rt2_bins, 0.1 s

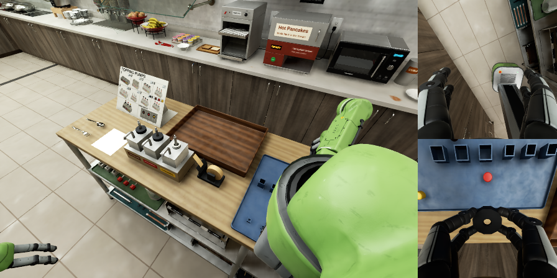R 233 -743 176, 1 -1 -100, 90 43 0, 33, tips 19 -25 145, 18 25 145, -18 25 146, -18 -25 146. L 469 317 189, 0 0 -100, 0 -100 0, 126, tips 18 74 147, 18 -74 147, -18 -74 147, -18 74 147. Base. Head -35 45. Camera 99 -49 797, 58 -41 -71, -57 -82 0

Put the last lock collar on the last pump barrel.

0 134 135 146 127 129 143 217 128 128 128 128 128 128 128 128 128 128 128 128 128 128 128 128 128 128 0 128 128 128 128 128 128 128 128 128 128 128 128 128 128 128 128 128
